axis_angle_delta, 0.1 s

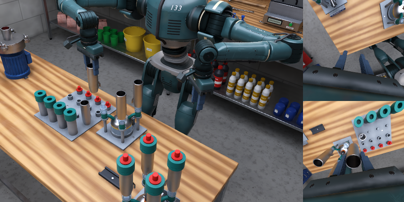R 452 -112 321, 0 0 -100, -13 -99 0, 42. L 357 322 306, 0 0 -100, -62 -79 0, 38. Base. Camera 1140 658 949, -65 -45 -61, -59 81 4

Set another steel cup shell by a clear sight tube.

right position: -0.2 3.8 -1.2; rotation: -0.01 0.00 -1.00 6.0; gripper: 3.2
left position: 0.0 0.0 0.0
